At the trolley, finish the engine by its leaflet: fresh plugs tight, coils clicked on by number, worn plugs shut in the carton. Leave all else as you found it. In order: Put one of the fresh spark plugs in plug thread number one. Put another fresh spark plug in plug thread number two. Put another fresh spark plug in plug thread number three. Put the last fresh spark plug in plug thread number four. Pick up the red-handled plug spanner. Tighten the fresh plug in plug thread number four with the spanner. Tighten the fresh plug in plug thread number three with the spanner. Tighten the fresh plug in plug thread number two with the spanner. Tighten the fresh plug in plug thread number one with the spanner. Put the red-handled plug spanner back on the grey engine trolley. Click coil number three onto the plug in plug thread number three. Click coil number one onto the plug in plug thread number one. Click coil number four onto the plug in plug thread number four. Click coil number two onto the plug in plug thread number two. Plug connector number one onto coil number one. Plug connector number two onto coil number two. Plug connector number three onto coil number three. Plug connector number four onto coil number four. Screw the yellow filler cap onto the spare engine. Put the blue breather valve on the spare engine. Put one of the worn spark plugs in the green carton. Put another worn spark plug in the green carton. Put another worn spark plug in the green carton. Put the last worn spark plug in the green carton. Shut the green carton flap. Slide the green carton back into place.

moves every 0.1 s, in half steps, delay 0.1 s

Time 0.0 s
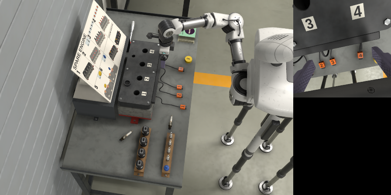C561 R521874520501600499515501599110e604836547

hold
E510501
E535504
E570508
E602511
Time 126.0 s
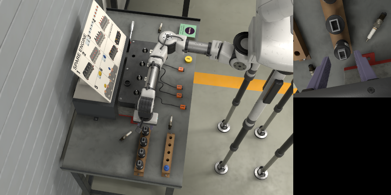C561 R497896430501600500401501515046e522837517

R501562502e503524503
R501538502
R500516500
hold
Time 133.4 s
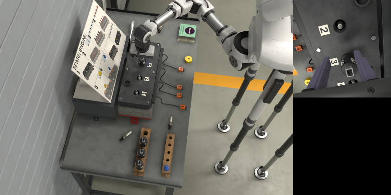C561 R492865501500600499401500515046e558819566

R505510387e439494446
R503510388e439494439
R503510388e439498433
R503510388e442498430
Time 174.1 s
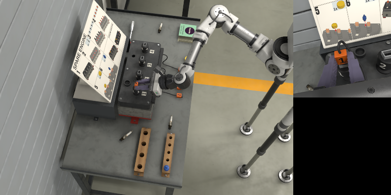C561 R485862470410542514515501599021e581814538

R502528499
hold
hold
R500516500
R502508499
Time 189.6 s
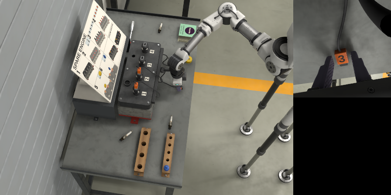C561 R544917500518598498509501600034e599831559

hold
hold
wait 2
R500498500
hold
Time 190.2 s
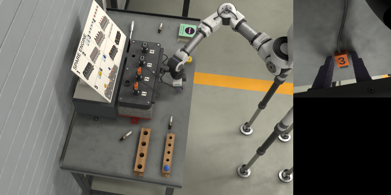C561 R544918500518598498509501600034e598832558

hold
hold
R500500500500500500466
hold
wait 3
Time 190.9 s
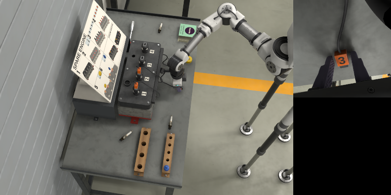C561 R544918500518598498509501600025e598832558

hold
hold
hold
R500468500
R500432500
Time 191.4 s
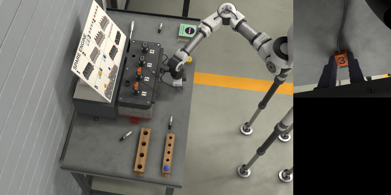C561 R544918500518598498509501600021e598832558

R494402502501500504500e515448507
R489394504502500510500e522438509
R474396512502500527500e538438516
R461404521503502544500e553442523
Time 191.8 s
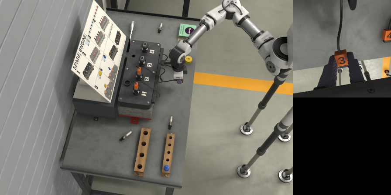C561 R542898501512599499509500600021e601823560

R450424527506502557500e561456526
R445442529507502564500e564472528
R443452530507502564500e561484526
R443452532507502564500
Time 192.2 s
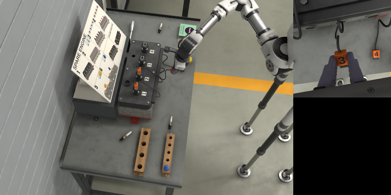C561 R532883506472596503510500599021e613813565

R443452532507502566500
R445450531508502567500
R447448530507502566500e541546523
R447448530507502566500e536562523
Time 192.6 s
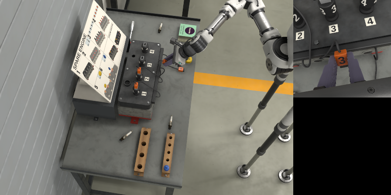C561 R520873513432573508512500599021e623815570

R449446530507504566500e526582518
R449446530509504565500e518600513
R436452530509502559500
R423464529508502550500e482598492
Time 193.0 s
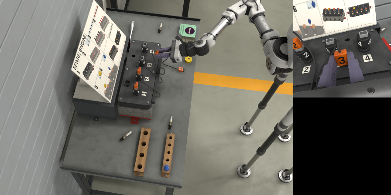C561 R509862519408536513514501599021e629830573

R415484512505502530500e453562481
R419500489e435534475
R444504465e438512476
R474502452e449506478
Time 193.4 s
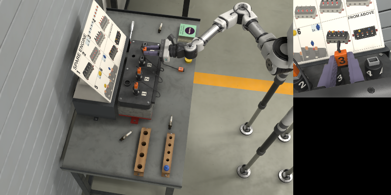C561 R493859519403519514514501599021e621844570

R493500464e472504487
Re490502495
R499500498501500502500
hold
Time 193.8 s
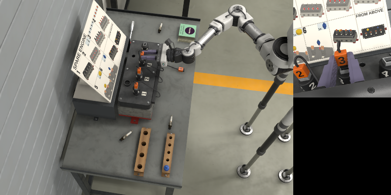C561 R491859514403519514515501599021e614844567

hold
R498506501
R498512501
R498516501
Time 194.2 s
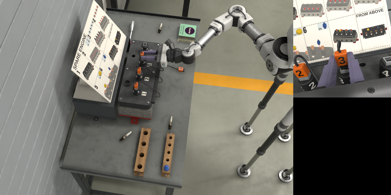C561 R491860513403518514514501599021e614845567

R498514501
hold
R498510501
hold
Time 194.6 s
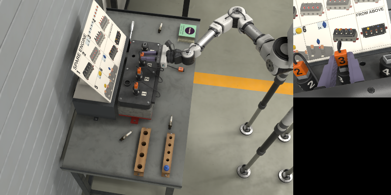C561 R491861513402517514514501599021e614847567

hold
R498516501
R498524501
R498530501
R498532501
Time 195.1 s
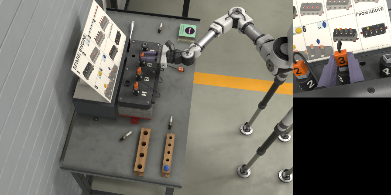C561 R491862513402516514514501599021e615849567

hold
R498526501
hold
hold
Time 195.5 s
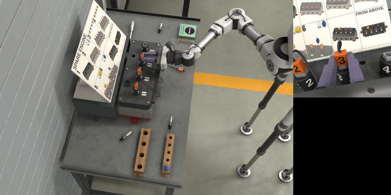C561 R491863513402515514514501599021e615850567

R498516501e496484501
R498508501
R498504501
R498500501
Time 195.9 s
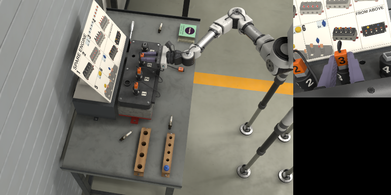C561 R491863513402516514514501599021e615848567

hold
hold
R500500500500500500513
hold
hold
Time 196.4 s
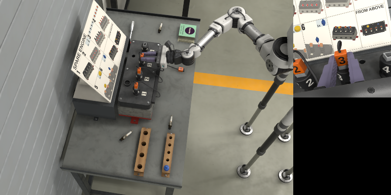C561 R491863514403518514514501599021e614847567

hold
hold
hold
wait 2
R530494495
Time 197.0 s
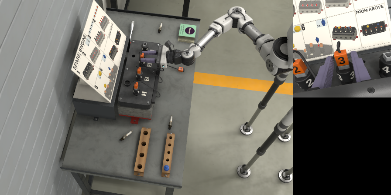C561 R491862514403518514514501599034e615847567

R563490492499500498500e536490517
R588486491500500496500e551480524
R594488495498500488500e556466524
R580500509494500468500
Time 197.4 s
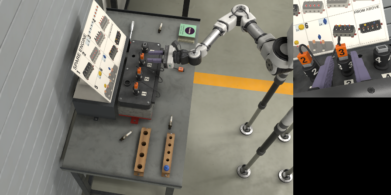C561 R502861512403519514514501599034e621846570

R558512523494500449500
R546518532492500439500
R546520532491500435500e525378497
R548518531491500435500e520388490
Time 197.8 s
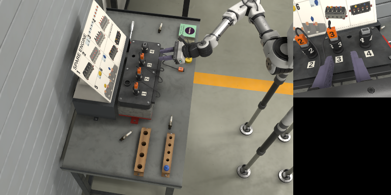C561 R515862516413548513514500599034e629828573

R550516531491500435500e512408485
R550516532489500436500e501438485
R552514530489500436500e491458486
R552514530491500435500e478472487
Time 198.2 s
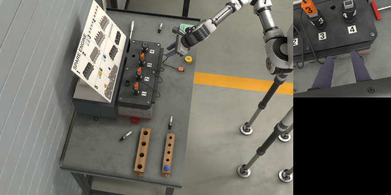C561 R526866523443582508514500599034e632810571

R554520529492500437500e467486487
R551544528490498440500e462506491
R546570526492498445500e457526494
R530594517495500463500e463538499
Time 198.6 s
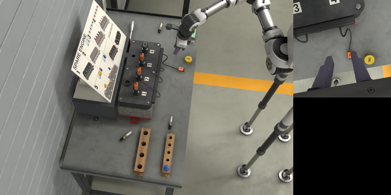C561 R536870529482598502513501599034e627807568

R516606509499500481500e474546503
R508612504e481552505
R503608501501500497500e485552506
R500596500e486548503
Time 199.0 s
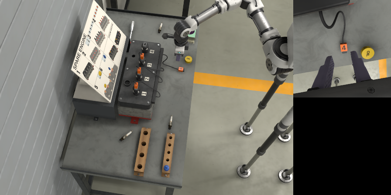C561 R541891531500600499513500599034e621816569

R498576501e490538502
R500544500
R500516500
hold
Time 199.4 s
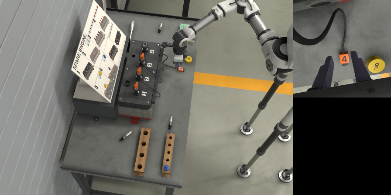C561 R541907531501600500513500599034e619824569

hold
R510508498497506491500
R522518496494510479500
R530530495493512469500
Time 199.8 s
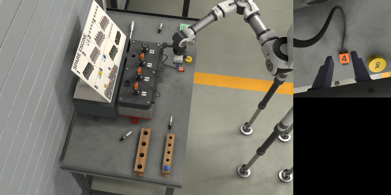C561 R542908530505600498516501599034e618824569

R530536495494514466500
R520542497495510476500
R510540498498504490500
R504526500
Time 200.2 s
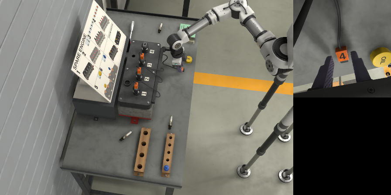C561 R547916530524597493523501597034e613830567

hold
hold
hold
R500500500500500500466
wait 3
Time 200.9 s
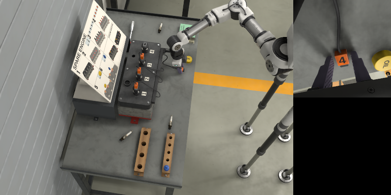C561 R547918530524597493523501597034e613832567

hold
hold
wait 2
R496470501501500504500e504472500
R490442502502500512500
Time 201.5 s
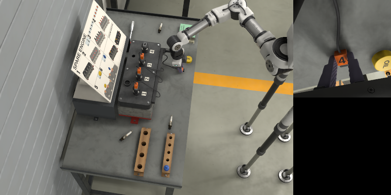C561 R547918530524597493523501597021e613832567

R475428503507498531500
R461432504512498549500
R453432505513498557500
R453430505511496560500e561462516
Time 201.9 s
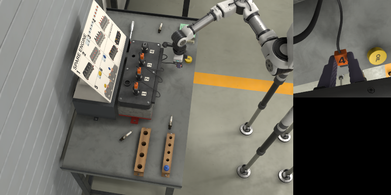C561 R543905530504600499522501597021e619823569

R453428505512496562500
R452426503512496562500
R454426502511496560500
R454424502511498560500
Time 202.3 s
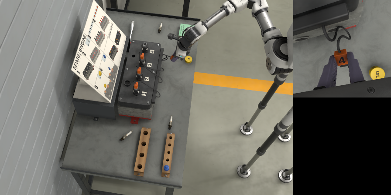C561 R533890531462592507520501598021e631817572

R456424503512498562500
R456422503512496562500e538544511
R456420503512496562500e537560514
R456420503510496560500e527582509
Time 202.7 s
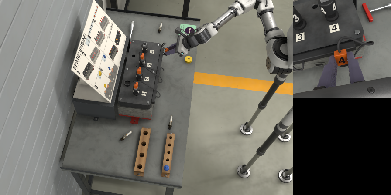C561 R523875532427567512518501598021e640822575

R446424505509498559500
R431434509509498552500e482594496
R412454511507498536500e452560490
R405482514504500518500e433532486
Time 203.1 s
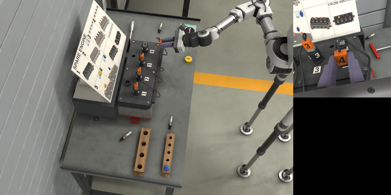C561 R512859533406532514515501599021e642839576

R418506514e438518487
R440522510e455518489
R468520506e476516492
R490508502500500500500e492508496
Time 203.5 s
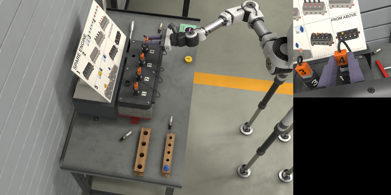C561 R496858535404525514515501599021e630844573

hold
hold
R498508501
R497514499
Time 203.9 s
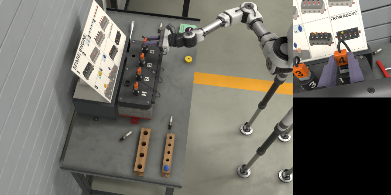C561 R495859535404525514515501599021e629845573

R497518499
R500514500
R498514501
R498512501
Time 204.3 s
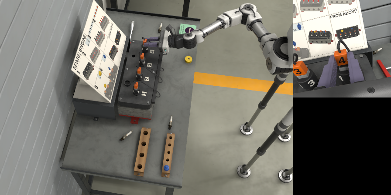C561 R495861535404524514515501599021e629847572

hold
hold
R498518501
R498524501
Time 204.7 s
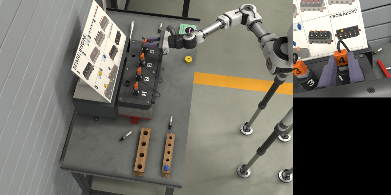C561 R495861535404523514515501599021e629848572

R498530501e499510498
R498532501e500504500
R498526501
hold
